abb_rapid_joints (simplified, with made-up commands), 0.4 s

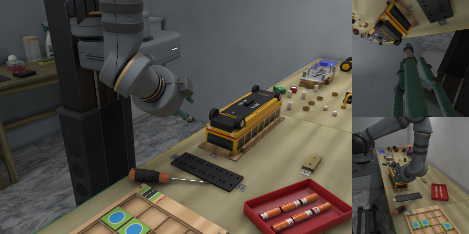R joints 82 -46 53 131 39 61 -104, 292 -70 155, -2 82 -58, -11 -57 -81, 47. Torso joints 819. Base. Camera 609 -688 461, -44 79 -42, 87 49 0
MoveAbsJ [81.6,-45.8,53.2,131.5,38.9,60.9,-103.9], v10, fine, tool0;
g_MoveTo 47.3;
Set_torso [819.0];
Set_base [0.0,0.0,0.0];

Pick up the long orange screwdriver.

MoveAbsJ [98.5,-34.6,67.9,129.3,42.3,65.2,-120.2], v200, fine, tool0;
